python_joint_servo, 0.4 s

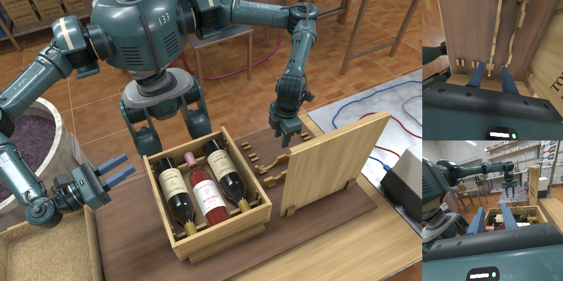R joints 81 55 -97 76 1 82 -107, 468 -180 307, -24 97 1, 97 24 2, 35. L joints 85 54 -91 97 87 -85 128, 477 278 165, 0 -1 -100, 100 -8 0, 36. Torso joints 463. Base. Camera 950 -92 876, -61 18 -77, 39 92 -9
right.servo_j([1.414, 0.957, -1.695, 1.329, 0.019, 1.439, -1.864])
right.gripper.move(0.035)
left.servo_j([1.480, 0.949, -1.588, 1.697, 1.517, -1.483, 2.239])
left.gripper.move(0.036)
torso.move(0.463)
base.move(0.000, 0.000, 0.000)

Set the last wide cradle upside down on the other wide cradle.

right.servo_j([1.413, 0.958, -1.696, 1.330, 0.019, 1.439, -1.864])
left.servo_j([1.371, 0.954, -1.614, 1.650, 1.446, -1.374, 2.273])
